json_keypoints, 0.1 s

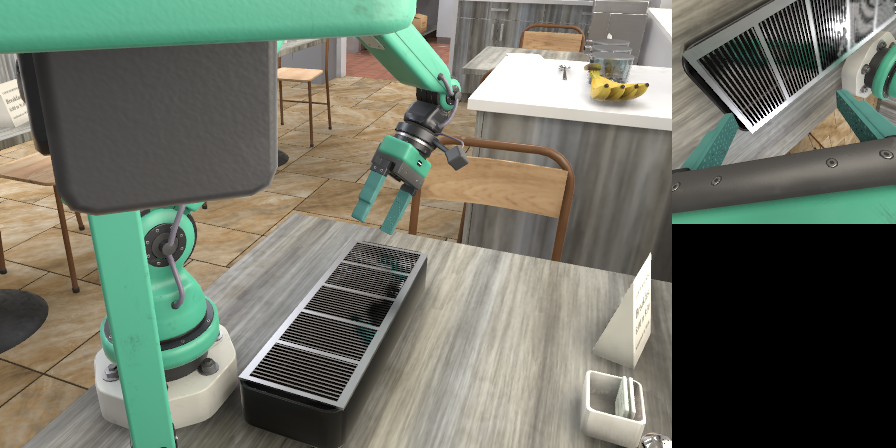R 341 107 872, -54 -17 -83, -67 -51 54, 110. Camera -28 -612 1251, 35 83 -43, 92 -38 1
{"arm": {"points": [405.4, 126.9, 971.1, 384.8, 139.9, 836.8, 297.4, 73.7, 906.8]}}

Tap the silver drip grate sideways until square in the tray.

{"arm": {"points": [388.4, 121.5, 1011.8, 392.9, 142.3, 877.0, 294.4, 72.8, 925.7]}}
